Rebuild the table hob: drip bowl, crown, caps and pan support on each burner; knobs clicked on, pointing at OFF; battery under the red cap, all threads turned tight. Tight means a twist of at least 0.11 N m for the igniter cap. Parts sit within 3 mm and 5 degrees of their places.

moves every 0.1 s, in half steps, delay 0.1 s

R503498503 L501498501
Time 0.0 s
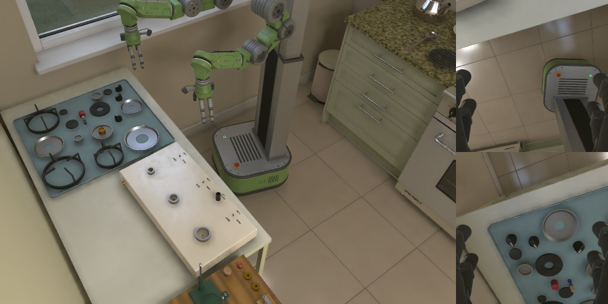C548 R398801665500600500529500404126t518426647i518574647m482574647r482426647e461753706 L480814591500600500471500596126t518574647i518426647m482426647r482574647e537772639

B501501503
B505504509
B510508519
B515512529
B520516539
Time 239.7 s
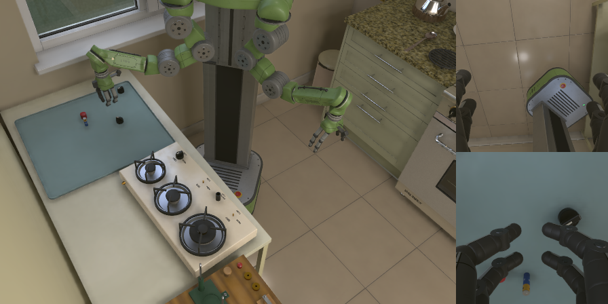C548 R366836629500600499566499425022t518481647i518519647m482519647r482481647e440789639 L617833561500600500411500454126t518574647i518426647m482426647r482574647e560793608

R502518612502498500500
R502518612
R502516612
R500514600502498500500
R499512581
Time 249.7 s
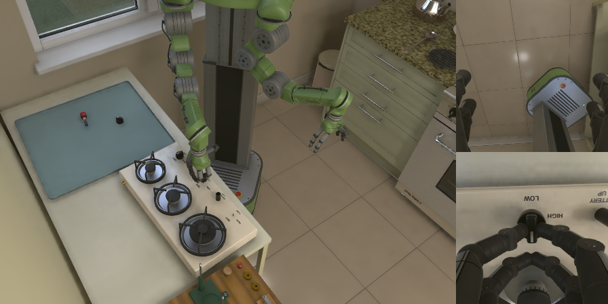C548 R478830508500600499560500420006t518489647i518511647m482504646r482494646e464781584 L617833561500600500411500454126t518574647i518426647m482426647r482574647e560793608

R500514502
R500516502
R498512502
hold
R497502504
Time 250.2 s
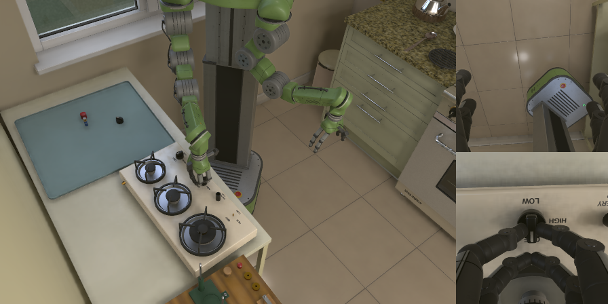C548 R478835508500600499560499420006t518489647i518511647m482504646r482494646e464783584 L617833561500600500411500454126t518574647i518426647m482426647r482574647e560793608

hold
hold
R498500502500498500500
R498502502
R497512504500498500500
R497524504
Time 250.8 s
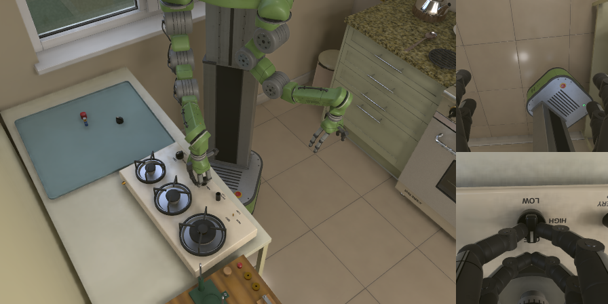C548 R478835508500600499561499421006t518489647i518511647m482504646r482494646e464783584 L617833561500600500411500454126t518574647i518426647m482426647r482574647e560793608

R497534504
R497546504
R497550504
R497552504
hold
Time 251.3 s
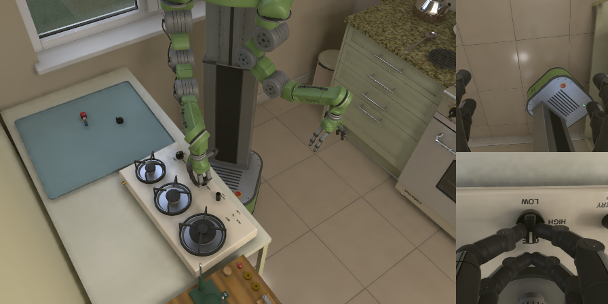C548 R478836508501600498561498421006t519488646i518510646m482504646r482494646e464783583 L617833562500600500411500454126t518574647i518426647m482426647r482574647e560793608

R495548505
R495534505
R497518506
R497508504
R497498504
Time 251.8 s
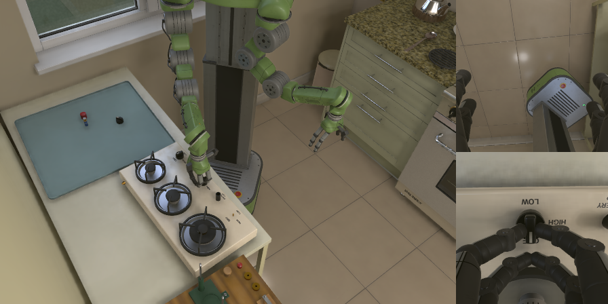C548 R478836508501600499561499421006t518488646i518510646m482504646r482494646e464783583 L617833562500600500411500454126t518574647i518426647m482426647r482574647e560793608

R497496506
R497494504
hold
hold
Rt500511495i500483492m500486493r500513493
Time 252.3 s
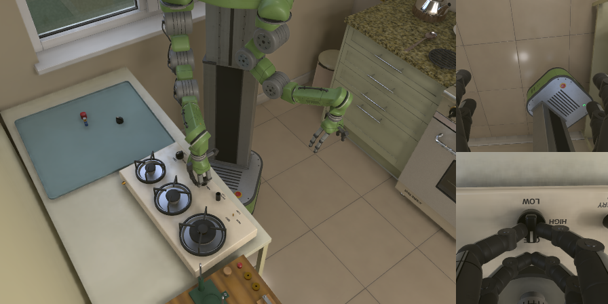C548 R478835508500600499561499421006t519489646i518511647m482504646r482494646e464783584 L617833561500600500411500454126t518574647i518426647m482426647r482574647e560793608

Rt500504499i500494498m500495498r500505498
Rt500499500i500501500m500501500r500499500
Rt500499500i500501500m500501500r500499500
Rt500498500i500501500m500502500r500499500
Rt500498499i500502499m500502499r500498499
Rt500495500i500505499m500507500r500493500
Rt500495499i500506499m500511500r500491500
